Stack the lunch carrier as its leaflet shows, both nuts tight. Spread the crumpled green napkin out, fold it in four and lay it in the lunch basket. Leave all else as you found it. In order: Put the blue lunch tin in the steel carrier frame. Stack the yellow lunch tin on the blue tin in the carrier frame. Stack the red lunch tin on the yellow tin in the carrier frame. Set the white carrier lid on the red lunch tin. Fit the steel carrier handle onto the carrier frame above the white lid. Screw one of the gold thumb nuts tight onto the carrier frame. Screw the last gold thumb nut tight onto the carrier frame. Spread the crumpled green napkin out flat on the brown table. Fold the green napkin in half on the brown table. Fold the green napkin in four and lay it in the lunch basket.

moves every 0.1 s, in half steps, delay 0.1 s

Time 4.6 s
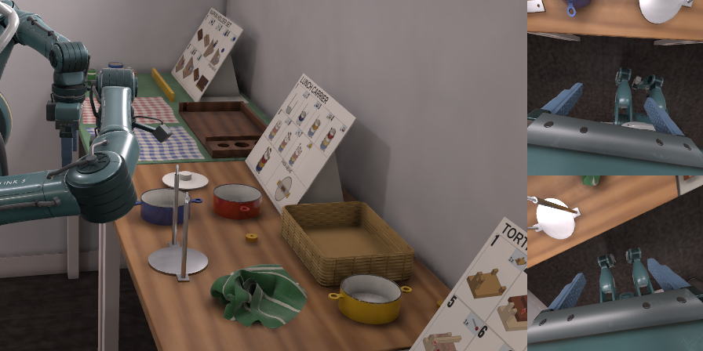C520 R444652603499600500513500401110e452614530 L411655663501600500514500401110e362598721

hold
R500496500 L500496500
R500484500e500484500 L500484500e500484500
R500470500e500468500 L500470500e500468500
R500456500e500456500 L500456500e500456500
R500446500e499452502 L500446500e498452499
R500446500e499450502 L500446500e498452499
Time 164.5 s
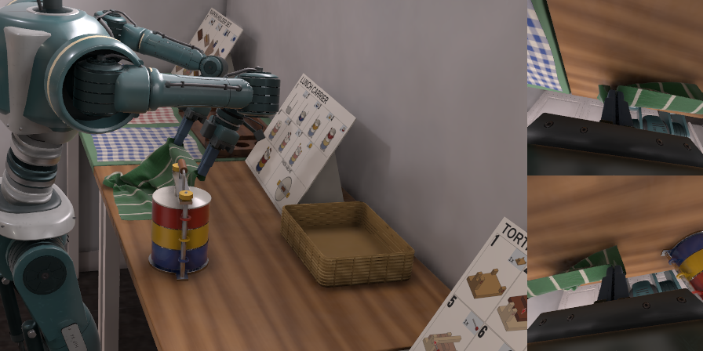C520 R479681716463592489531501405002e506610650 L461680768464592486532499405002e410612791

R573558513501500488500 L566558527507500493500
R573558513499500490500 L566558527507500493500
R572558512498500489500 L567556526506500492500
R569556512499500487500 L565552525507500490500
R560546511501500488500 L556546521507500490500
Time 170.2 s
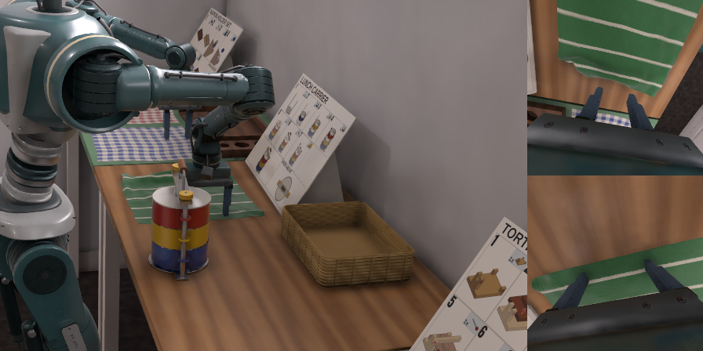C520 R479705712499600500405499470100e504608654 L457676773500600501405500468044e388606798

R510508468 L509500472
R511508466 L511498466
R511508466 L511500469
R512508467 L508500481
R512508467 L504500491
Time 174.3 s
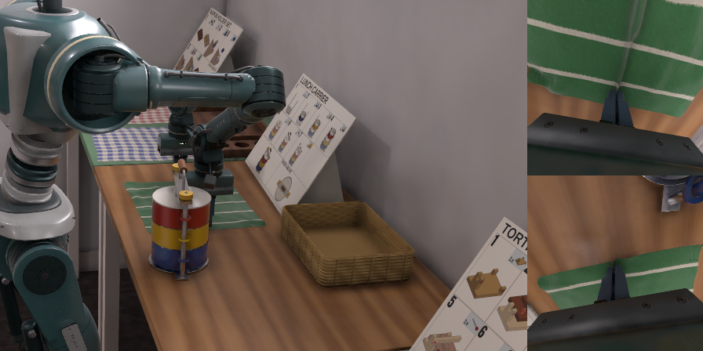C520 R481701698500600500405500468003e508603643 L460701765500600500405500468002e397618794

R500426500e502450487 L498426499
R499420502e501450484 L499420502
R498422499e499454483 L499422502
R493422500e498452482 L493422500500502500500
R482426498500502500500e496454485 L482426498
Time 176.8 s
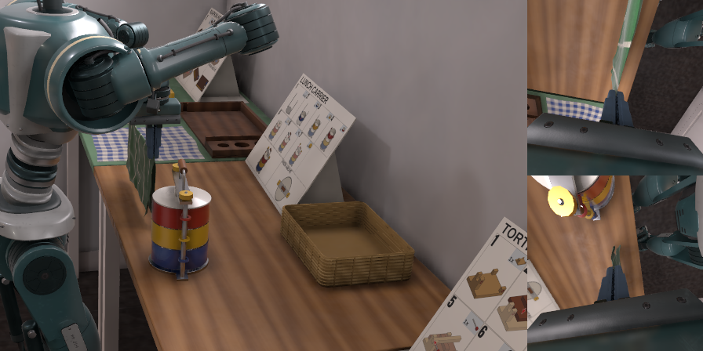C520 R450662694500600500405500469002e501576649 L428662761500600499405500469002e363602797

hold
hold
hold
hold
R514514504497500508500 L514514504500500507500
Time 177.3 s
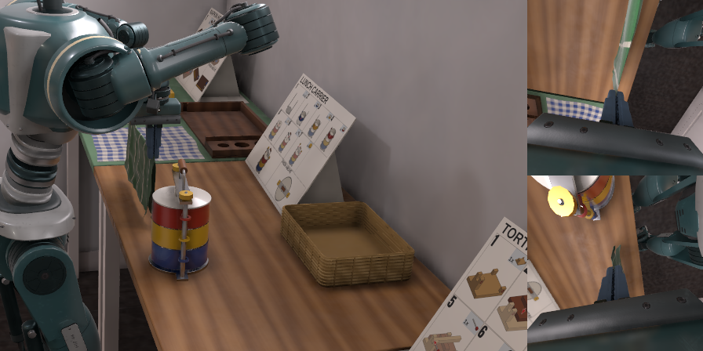C520 R450662694500600500405500469002e501576649 L428662761500600499405500469002e363602797

R528532509494500516500 L528532509497500515500
R543548515494500523500 L543548512493500522500
R549556516493500524500 L548554515492500523500
R552558516492500523500 L549556516492500523500
R552558516494500520500 L552556516493500522500
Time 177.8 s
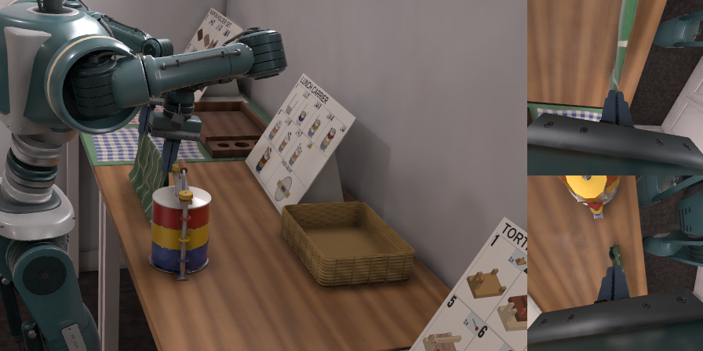C520 R460674697482598494407481470002e507590642 L438674764482598494407481470002e381606798

R552558516495500518500 L554556517494500520500
R555558515495500518500 L554556517495500518500
R555556515493500517500 L554556517494500516500
R554554517494500516500 L554556517494500516500e577526475
R551552517494500516500 L552552516494500516500e579526469
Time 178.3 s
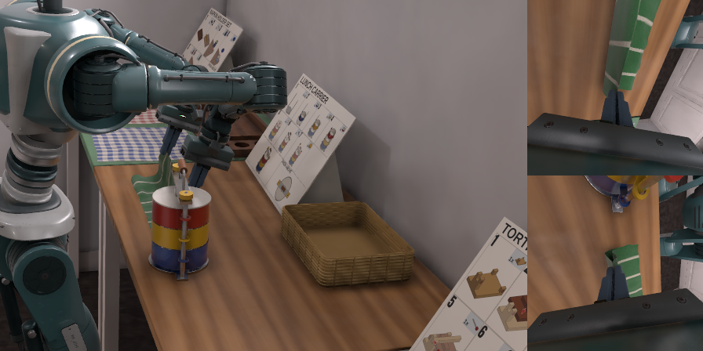C520 R474688702466593489411464471002e509606641 L452689768466593489411464471002e403613794

R549548516496500517500 L550548515496500514500
R543542515497500512500 L545542516498500511500
R539536514498500506500 L542536513498500506500
R537528513499500502500 L539528514499500504500
R540526512499500504500 L540526512499500504500
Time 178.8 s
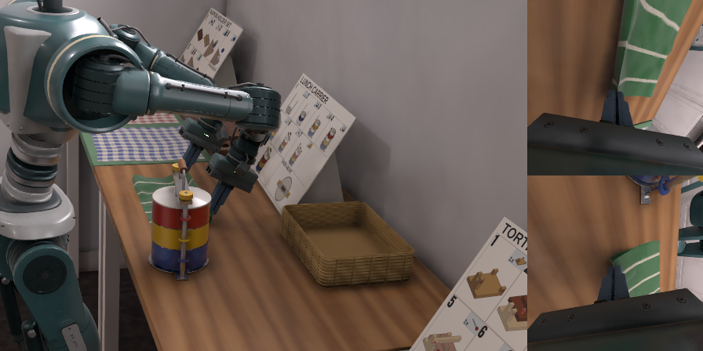C520 R485699706458589486415455473002e506616646 L463699772457589486415455473002e418620785

R538524511 L538526511
R531522511499500504512 L532522510499500502512
R522512507 L522512507
R514504504500500500520 L514504504500500500514
R509498504 L514502504
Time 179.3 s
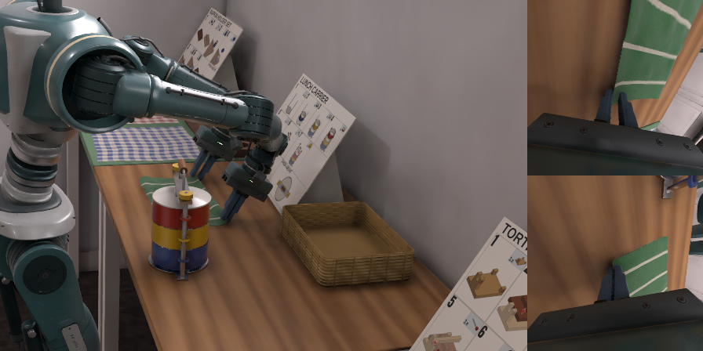C520 R492703708455588486416453473002e503621650 L469702774454588485417452473020e427624777

R511500505 L517504507
R514498504 L517502507501500498500
R514498504 L519500508
R514500504
hold
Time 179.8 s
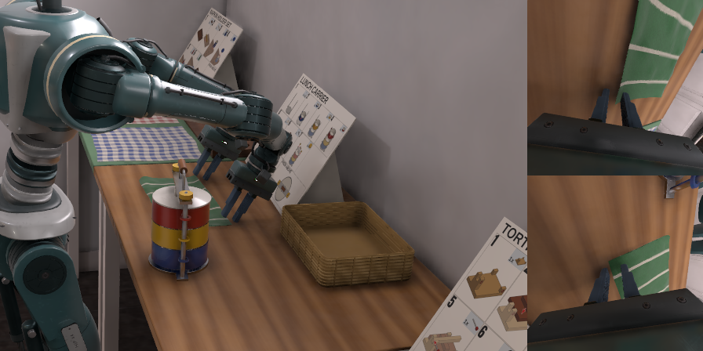C520 R495702709455588486416453473022e503621651 L473702775455588485416452473021e430624775

hold
hold
R508474503 L509478504
R513446506500498500540 L517452507501500498500
R507424514501484496540 L527424511503500492500e499456516
R489424519504466491540 L529416517506500484500e484442528
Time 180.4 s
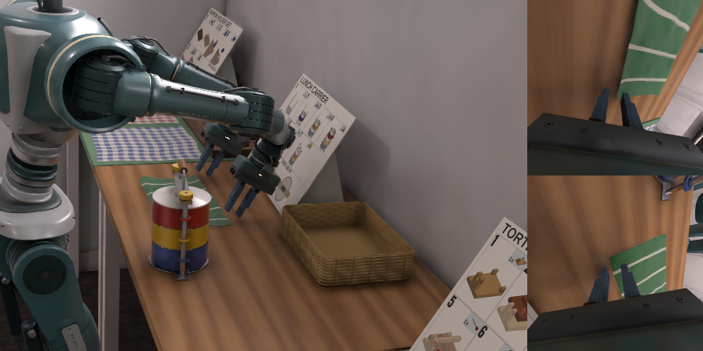C520 R497695710456588485416453472030e504615651 L475696776456589486416454472022e430620776

R464438532508444484540 L536416529511500462500
R444462537513426480540 L538428533517500442500
R429472544516414480538e474456553 L536440529517500442500
R426472546519412482500 L527456521513500456500
R424470548523410487500 L518476509507500476500
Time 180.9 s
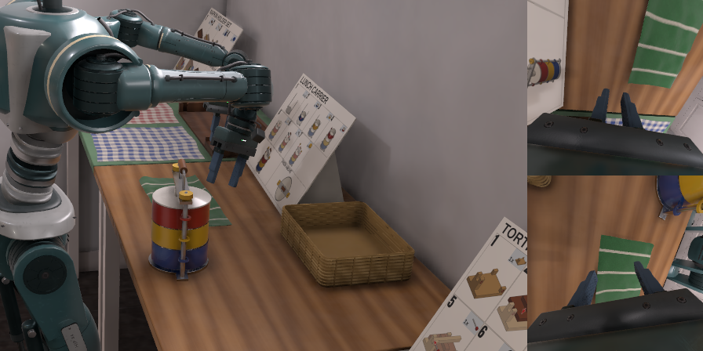C520 R484682719482596477443471423075e499603662 L485677783493600498405492469022e414607789

R423470550527410492500
R422470551528412495500
R422472551527416499500
R435476543522430500500
R454484529515450503500
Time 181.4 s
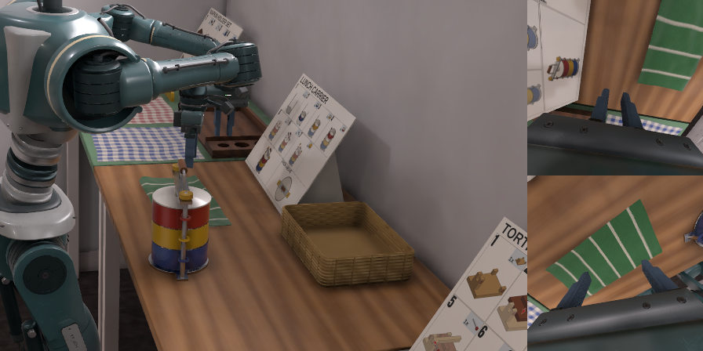C520 R465675731501600495515495401090e494598669 L486675784500600500405500469022e413607790

R476492515508474503500 L500500500
hold
R499500502
hold
R500500500
hold
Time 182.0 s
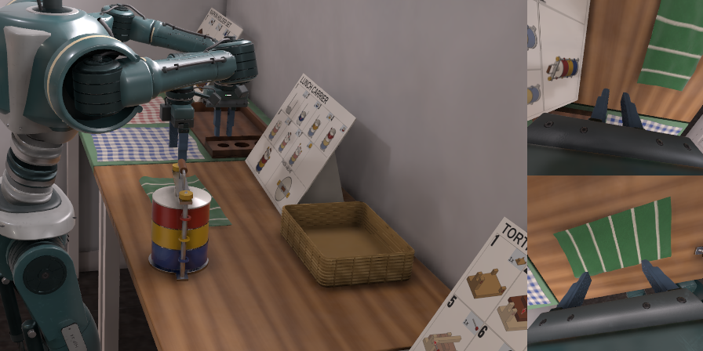C520 R460673734500600500531500405090e493598670 L486675784500600499405500469022e413607790

hold
R504526501
R510556499500504500500
R513580499500506500500
R514586500
R514588500501504498500
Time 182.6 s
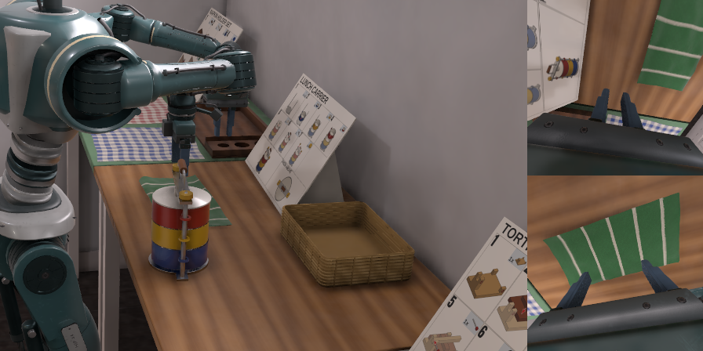C520 R462687734500600500528500404090e493606671 L486675784500600500405500469022e413607790

R513586499501506498500
R510568499
R507550500
R504534501
R500526500502500501490
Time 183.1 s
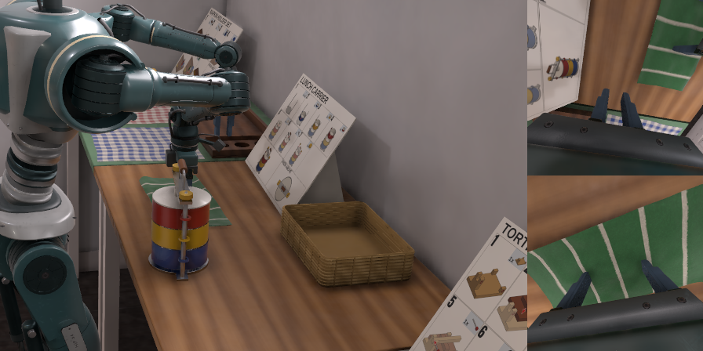C520 R465704734500600500526500403090e491616672 L486675784500600500405500469022e413607790

R500516500
R500510500500498500490
R499510502500498500490
R500510500502498501490
R499510497502498501490
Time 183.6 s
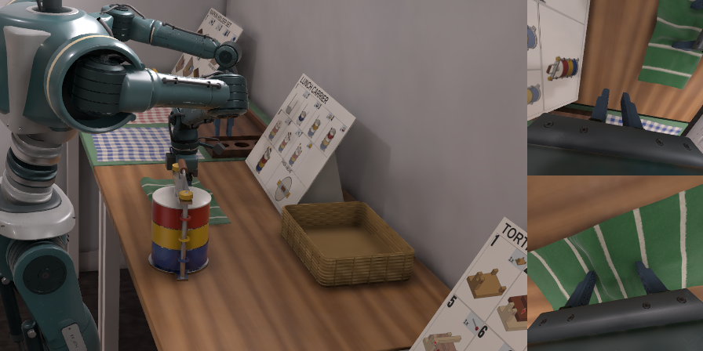C520 R464704735500600500527500404068e490617672 L486675784500600500405500469022e413607790

R499510497500496500490
R500510500500496500490
R500510500502498501490
R501510498502498501490
R501510498500498500490
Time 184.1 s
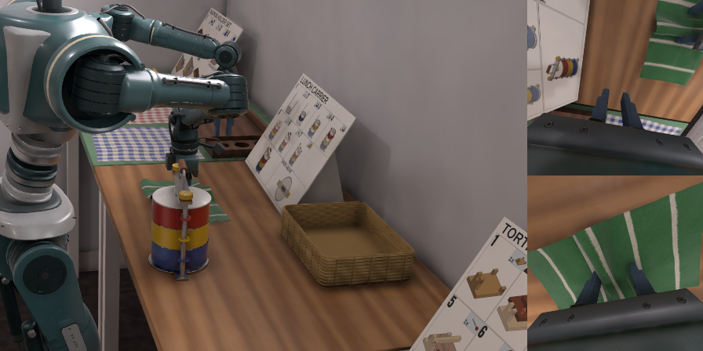C520 R465704734500600500529500404043e491617672 L486675784500600500405500469022e413607790

R500510500500496500490
R500510500500496500490
R501510498500498500490
R501510498500498500490
R499510497500498500490
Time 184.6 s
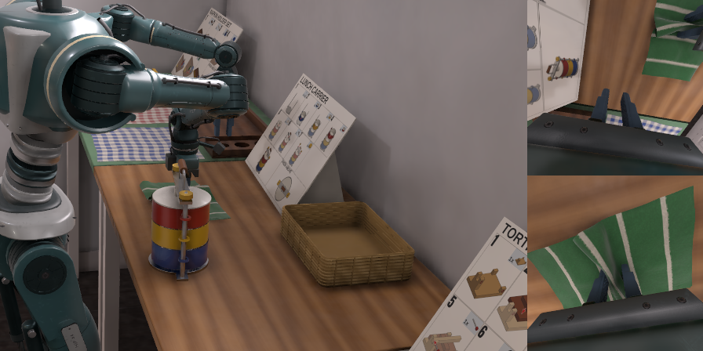C520 R465704734500600500531500405021e490617672 L486675784500600500405500469022e413607790

R499510497500496500490
R501510498500496500492
R501510498500498500494
R499510497500498500500
R501510496
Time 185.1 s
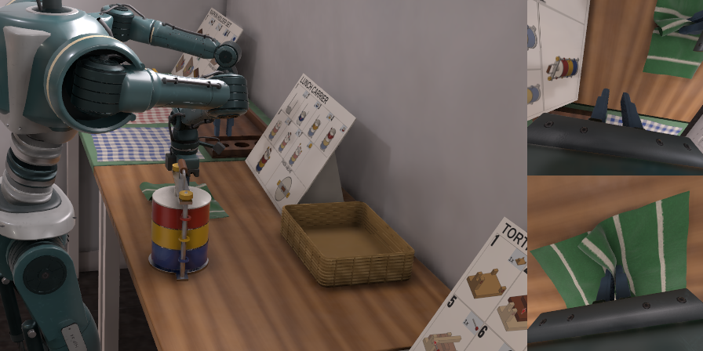C520 R464704735500600501534501406005e490616672 L486675784500600500405500469022e413607790

R501510496500498500500
hold
R501510496497498501500
hold
hold
R501488496500500500500
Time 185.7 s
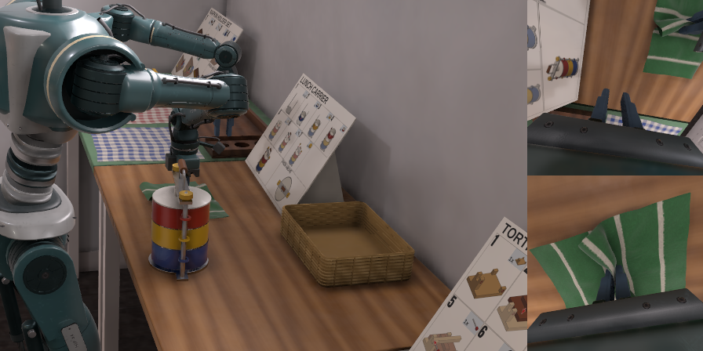C520 R464704735500600500535500406005e490617672 L486675784500600500405500469022e413607790

R501466496
R500446500500500500495
R500440500500502500500e511456495
R500438500
R500436500
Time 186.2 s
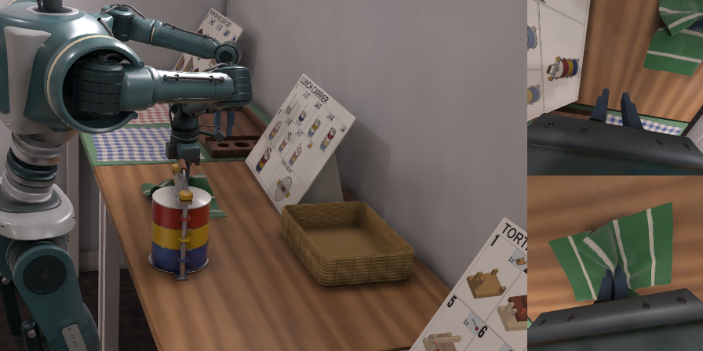C520 R465694734500600501535501406003e493608670 L486675784500600499405500469022e413607790

R500430500
R500422500
R500416500
R500416500
R498416499
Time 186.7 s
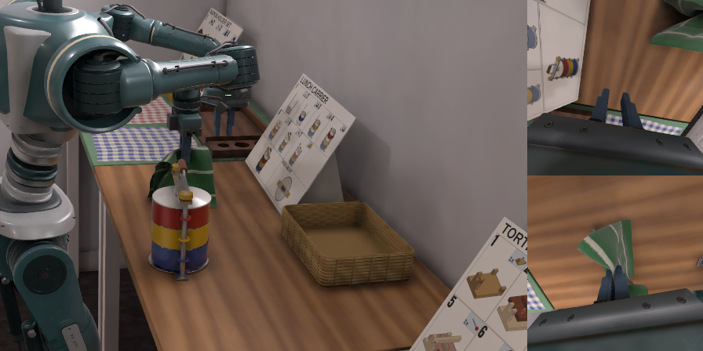C520 R465674734500600501534501406003e495597668 L486675784500600499405500469022e413607790

R498420499
R500434500
R500454500
R500476500
hold
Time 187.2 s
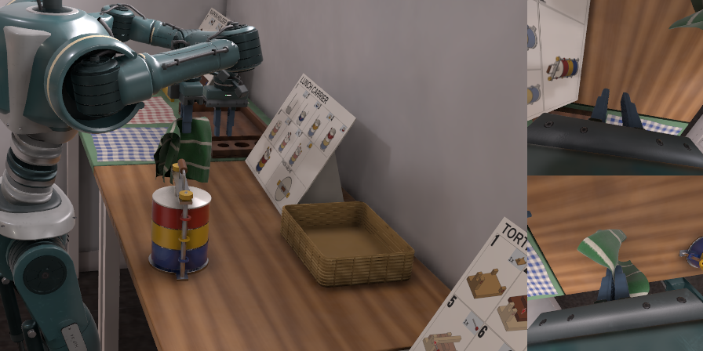C520 R464657734500600500534500406003e495589666 L486675784500600499405500469022e413607790

R500500500
hold
hold
hold
hold
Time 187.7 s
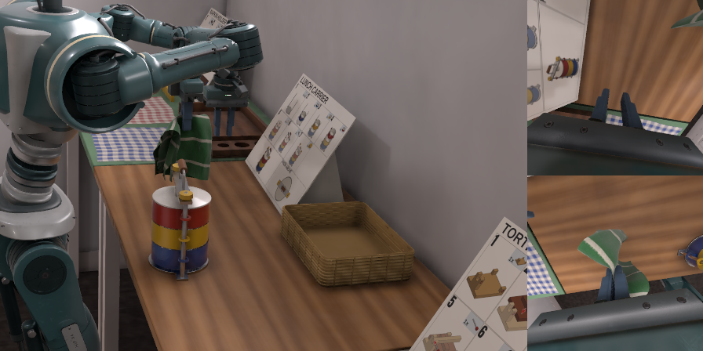C520 R465657734500600500534500406003e495589666 L486675784500600499405500469022e413607790

hold
hold
hold
hold
hold
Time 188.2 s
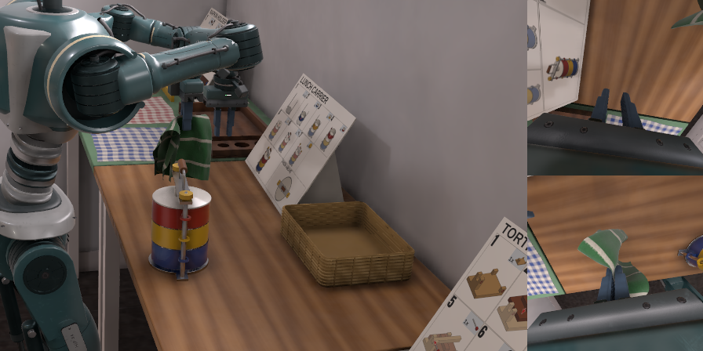C520 R464657734500600500534500406003e495589666 L486675784500600499405500469022e413607790

hold
hold
hold
hold
hold
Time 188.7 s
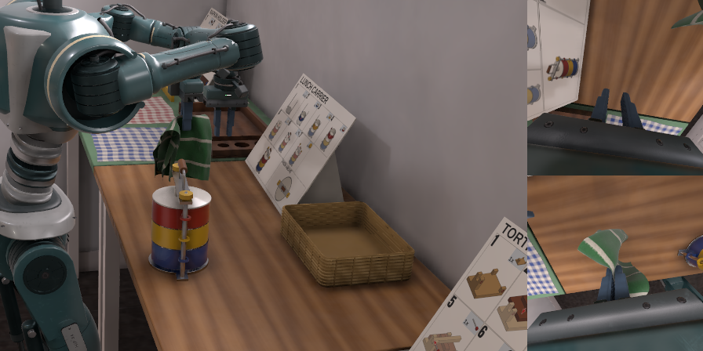C520 R464657734500600500534500406003e495589666 L486675784500600499405500469022e413607790

R518494488
R538488472
R559480458
R569478450
R579474443
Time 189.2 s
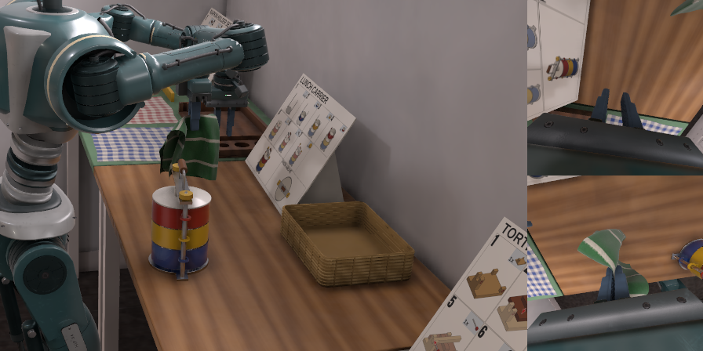C520 R473654728500600501534501406003e501587656 L486675784500600499405500469022e413607790

R584472439e531482422
R586472437
R586472437498502499500
R586472437
R587472438
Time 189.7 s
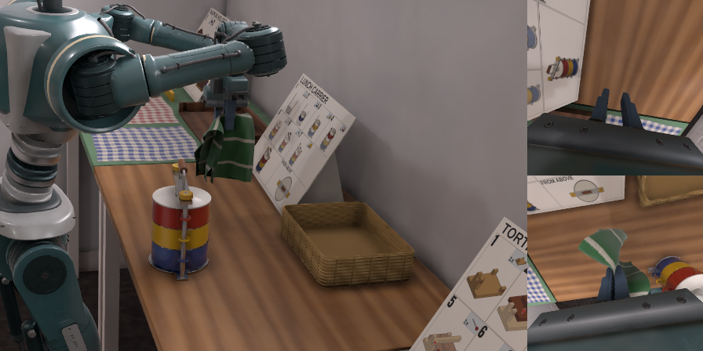C520 R495647712500600500534500406003e508584636 L486675784500600499405500469022e413607790

R586472437
R586472437
R587470438e501492441
R587472438e498490446
R586474437500502500500
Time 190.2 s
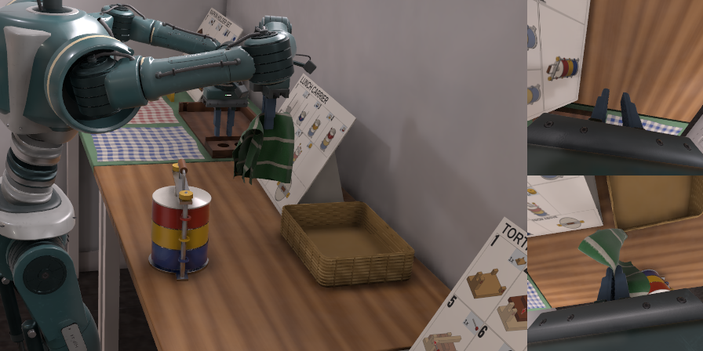C520 R517640696500600501534501406003e509583620 L486675784500600499405500469022e413607790

R586476437
R586484437
R588492436
R587508438
R587522438498502499500
